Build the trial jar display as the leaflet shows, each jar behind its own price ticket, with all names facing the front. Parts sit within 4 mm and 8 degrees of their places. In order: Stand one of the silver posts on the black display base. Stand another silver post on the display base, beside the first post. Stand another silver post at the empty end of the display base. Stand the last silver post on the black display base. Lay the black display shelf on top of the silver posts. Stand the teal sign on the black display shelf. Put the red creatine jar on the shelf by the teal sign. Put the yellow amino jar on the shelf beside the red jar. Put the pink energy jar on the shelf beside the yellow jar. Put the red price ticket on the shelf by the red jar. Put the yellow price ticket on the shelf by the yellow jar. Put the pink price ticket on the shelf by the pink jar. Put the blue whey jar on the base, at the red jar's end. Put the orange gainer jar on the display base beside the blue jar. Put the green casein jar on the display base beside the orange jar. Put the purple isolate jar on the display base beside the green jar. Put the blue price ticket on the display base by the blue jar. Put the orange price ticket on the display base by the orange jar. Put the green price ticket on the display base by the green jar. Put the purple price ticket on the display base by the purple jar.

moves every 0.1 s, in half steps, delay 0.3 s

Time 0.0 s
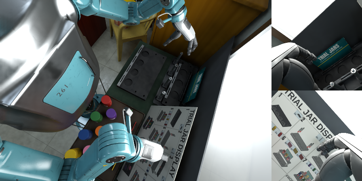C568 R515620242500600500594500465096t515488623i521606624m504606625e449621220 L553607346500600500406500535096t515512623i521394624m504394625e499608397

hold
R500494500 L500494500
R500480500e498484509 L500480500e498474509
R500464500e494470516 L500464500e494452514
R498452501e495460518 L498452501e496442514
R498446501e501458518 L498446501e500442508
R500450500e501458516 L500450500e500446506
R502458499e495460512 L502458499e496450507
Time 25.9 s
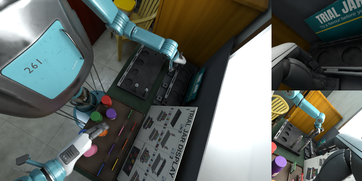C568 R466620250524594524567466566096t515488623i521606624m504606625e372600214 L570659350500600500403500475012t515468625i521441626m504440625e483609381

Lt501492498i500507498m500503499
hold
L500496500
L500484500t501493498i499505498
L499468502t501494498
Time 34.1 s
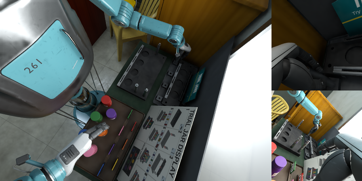C568 R466620250524594524567466566096t515488623i521606624m504606625e372600214 L581659372500600500403500474012t515466624i521439625m504440625e488603389

hold
L500482500t500493498m500503499e503494511
L498464501i500504499
L489458505
L476462511t500492498i499505499m501504499
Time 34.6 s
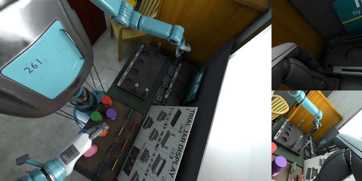C568 R466620250524594524567466566096t515488623i521606624m504606625e372600214 L581659372500600500403500474011t515466624i521440625m504440625e488603389

L452476521i499506498
L432492529t501491497
L423504530
L428506526m500504498
L446508514
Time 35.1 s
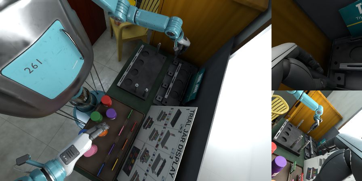C568 R466620250524594524567466566096t515488623i521606624m504606625e372600214 L574650375500600500403500474010t515466624i521440625m504440626e484603397

L466508506
L484506501
hold
hold
hold
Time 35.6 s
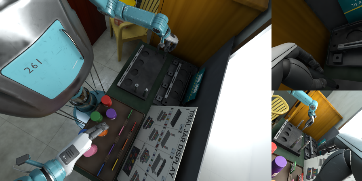C568 R466620250524594524567466566096t515488623i521606624m504606625e372600214 L559652380500600500403500474010t516466624i521440625m504441625e470605407

L499508498501500498500
L499514496503502497500
L499518496
L500518500502500499500
L500516500
L500516500
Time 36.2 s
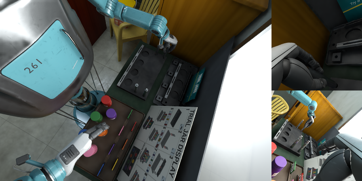C568 R466620250524594524567466566096t515488623i521606624m504606625e372600214 L559653379501600501403501475010t516466624i521440625m504441625e469606406

hold
hold
hold
L500502500t500496499i500502499m500502499
Lt501500500i500501500m500501500
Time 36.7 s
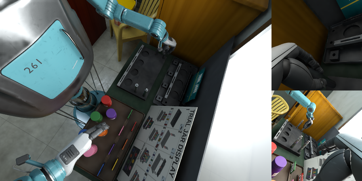C568 R466620250524594524567466566096t515488623i521606624m504606625e372600214 L559657379502600502403502475010t516466624i521441625m504441625e469607405

Lt500501500i500499500m500499500
Lt500501500i500498500m500498500
Lt500502500i500497500m500497500
Lt500503500i500497500m500497500
Lt500505500i500496500m500494500
L500500500
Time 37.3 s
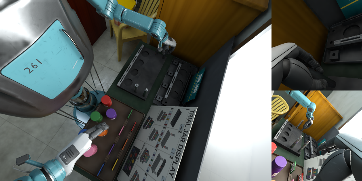C568 R466620250524594524567466566096t515488623i521606624m504606625e372600214 L559657379501600502403502475013t516468624i521439625m504440625e469607405

Li500497500m500497500
Lm500499500
L500494500t500505500i500494500m500495500
L500484500
L500472500
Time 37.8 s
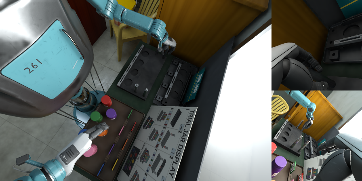C568 R466620250524594524567466566096t515488623i521606624m504606625e372600214 L559657379502600502403502475024t516472624i521434625m504433625e468607405

L500460500
L500452500t500506500i500495500m500495500
L500452500500502500500t500511500i500490500m500490500
L503462495500504500500t500516500i500485500m500485500e510488514
L507474488500506500500t500518500i500483500m500483500
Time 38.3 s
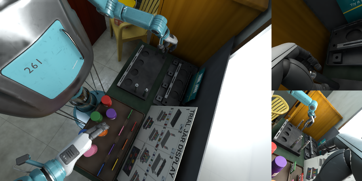C568 R466620250524594524567466566096t515488623i521606624m504606625e372600214 L559650379502600502403502475034t515477624i521429625m504428625e469606406

L511486480499510498500t500518500i500482500m500482500
L513498473499512498500t500517500i500482500m500482500
L514504469500514500500t500515499i500486499m500485500
L513508467500520500500
L518512461499524498500
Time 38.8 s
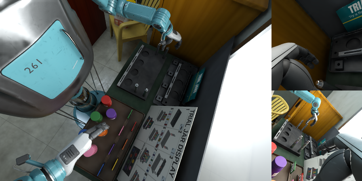C568 R466620250524594524567466566096t515488623i521606624m504606625e372600214 L560643376503600501402503481079t515500624i521405625m504406626e472604408

L523520451498524499500
L526524440498526499500
L526526436499526498500
L526526436499526498500
L529526437499526496500
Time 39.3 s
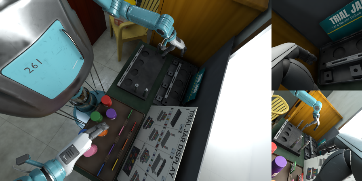C568 R466620250524594524567466566096t515488623i521606624m504606625e372600214 L565647365503600500400503500096t515512623i521396625m504394625e477603405

L529528437499526496500
L528528435498526499500
L527526437498524499500
L526524442499524498500
L522520447499522498500
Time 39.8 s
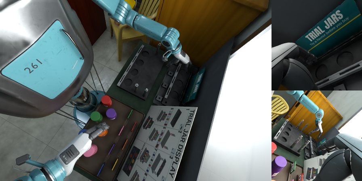C568 R466620250524594524567466566096t515488623i521606624m504606625e372600214 L572653349505600499403505522096t515512623i521396625m504394625e485604394

L518516457499518498500
L515514466499512498500
L510510476498508499500
L507504488
L503502495500502500500
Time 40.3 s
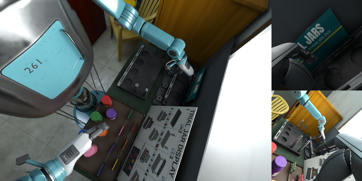C568 R466620250524594524567466566096t515488623i521606624m504606625e372600214 L579660333506600498410506543096t515512623i521396625m504394625e493602383

hold
hold
hold
L496514501
L496526501
L496530501
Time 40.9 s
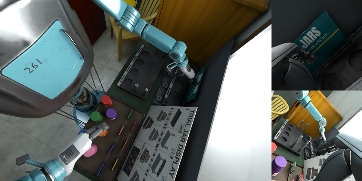C568 R466620250524594524567466566096t515488623i521606624m504606625e372600214 L580661331506600497411507546096t515512623i521396625m504394625e495601379

L500526500
L500526500
L500522500
L498514501i500498499
hold
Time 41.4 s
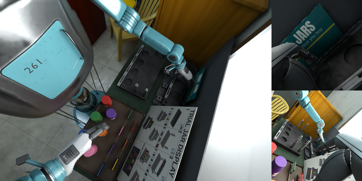C568 R466620250524594524567466566096t515488623i521606624m504606625e372600214 L580666331506600497411507546096t515512623i521396625m504394625e495601378

hold
Lt500495502i500501501m500503500
Lm500505500
Lt500496501
Lt500501500i500501500m500505500
Lt500491502i500511503m500503500
